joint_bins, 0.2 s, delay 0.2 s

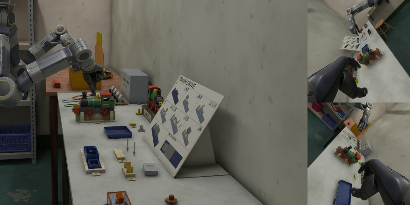R joints 65 37 -55 99 77 -88 -70, 469 -217 203, 30 14 -94, 21 96 20, 32, tips 14 14 124, 15 79 125, 6 43 74, -10 40 66, -21 39 60. L joints 58 31 -34 102 72 -104 -73, 441 247 223, 30 -14 -94, -21 96 -21, 63, tips 15 -7 124, 24 -86 125, 7 -85 126, -10 -40 66, -21 -39 60. Torso joints 652. Base. Camera 256 -1803 517, 28 94 -22, 96 -27 5

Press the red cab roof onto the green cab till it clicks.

done
